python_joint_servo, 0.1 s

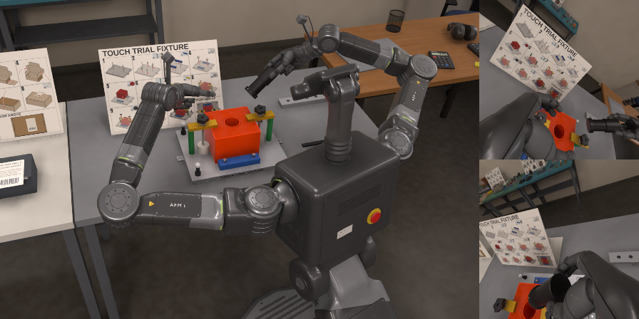R joints 123 59 -91 107 101 -58 98, 529 -143 258, 2 83 -56, 87 -29 -39, 39, tips 14 19 124, 23 73 125, 5 73 125, -10 43 56, -22 42 51. L joints 108 64 -71 111 109 -55 93, 490 132 295, -7 -93 -35, -91 -8 40, 68, tips 15 -5 124, 24 -88 125, 6 -88 125, -10 -40 66, -21 -39 59. Torso joints 186. Base. Camera -542 700 1084, 61 -42 -67, -54 -84 4
right.servo_j([2.154, 1.030, -1.591, 1.870, 1.763, -1.021, 1.708])
right.gripper.move(0.039)
right.move_thumb(0.014, 0.019, 0.124)
right.move_index(0.023, 0.073, 0.125)
right.move_middle(0.005, 0.073, 0.125)
right.move_ring(-0.010, 0.043, 0.056)
right.move_little(-0.022, 0.042, 0.051)
left.servo_j([1.879, 1.123, -1.233, 1.941, 1.896, -0.965, 1.615])
left.gripper.move(0.068)
left.move_thumb(0.015, -0.005, 0.124)
left.move_index(0.024, -0.088, 0.125)
left.move_middle(0.006, -0.088, 0.125)
left.move_ring(-0.010, -0.040, 0.066)
left.move_little(-0.021, -0.039, 0.059)
torso.move(0.186)
base.move(0.000, 0.000, 0.000)

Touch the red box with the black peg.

right.servo_j([2.089, 1.033, -1.539, 1.943, 1.812, -0.799, 1.869])
right.gripper.move(0.024)
right.move_thumb(0.018, 0.053, 0.114)
right.move_index(0.022, 0.056, 0.121)
right.move_middle(0.005, 0.056, 0.119)
right.move_ring(-0.011, 0.043, 0.056)
right.move_little(-0.021, 0.041, 0.051)
left.servo_j([1.824, 1.124, -1.248, 1.986, 1.901, -0.736, 1.796])
left.move_ring(-0.010, -0.040, 0.065)
